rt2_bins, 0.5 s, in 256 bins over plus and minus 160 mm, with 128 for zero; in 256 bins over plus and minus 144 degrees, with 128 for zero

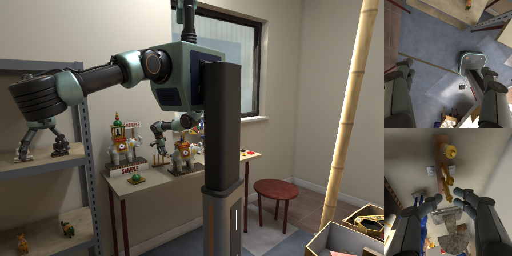R 591 -362 86, 11 -33 -94, 95 -26 20, 20, tips 0 -19 146, 12 18 147, -12 18 147. L 406 449 338, 1 -1 -100, 0 -100 1, 126, tips 0 75 145, 12 -74 147, -12 -74 147. Base. Camera -504 744 550, 59 -79 -17, -81 -59 -2

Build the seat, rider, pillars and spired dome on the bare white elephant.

0 128 128 128 128 128 128 243 128 135 128 128 121 128 128 122 128 128 128 128 128 128 128 0 128 128 128 128 128 128 128 128 128 128 128 128
